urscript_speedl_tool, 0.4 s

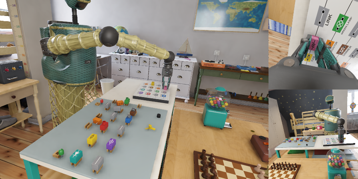R 270 391 1187, 1 100 1, -97 1 25, 22. Base. Camera 441, 2 34 94, 100 -5 0

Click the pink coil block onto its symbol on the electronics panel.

speedl(in_tool([0.000, -0.001, 0.002, 0.00, 0.00, 0.00]), a=5)
rq_move(169)
set_base([0.000, 0.000, 0.000])
